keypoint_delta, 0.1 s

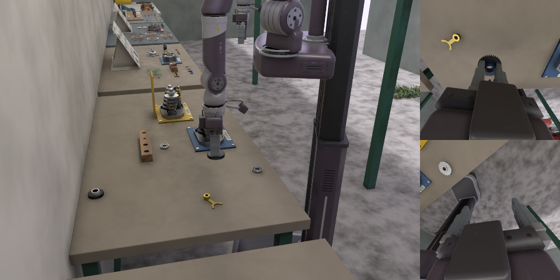R 149 336 1835, 0 100 0, 18 0 98, 94. L 10 534 1063, 2 100 0, 4 0 100, 24. Base. Camera 648, -1 43 90, 100 1 0

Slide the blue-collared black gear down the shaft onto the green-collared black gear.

R500500501500500499500501499 L484486549498499477499500526 B500500500
